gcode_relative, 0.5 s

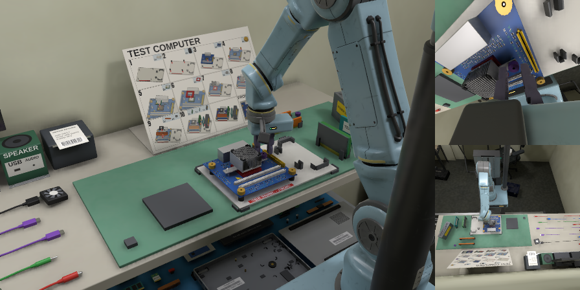R 465 -19 72, 0 0 -100, -36 -93 0, 21. Base. Camera -257 564 625, 73 -46 -50, -55 -84 -2

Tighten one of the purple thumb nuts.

G91 G1 X-10.4 Y-2.5 Z-1.2 A0.0 B0.1 C59.8 S20.8
